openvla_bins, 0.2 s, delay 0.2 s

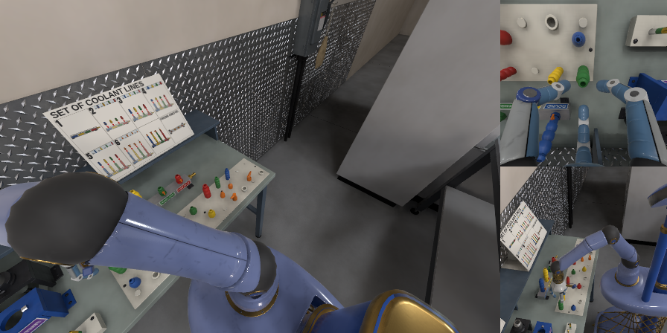R -454 284 561, 0 67 74, -94 26 -24, 46, tips 0 -31 147, 27 15 147, -27 15 147. Base. Camera 730, 0 -67 -74

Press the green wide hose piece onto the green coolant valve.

128 132 133 128 128 128 83 128 128 128 128 128 128 128 128 128 128 128 128
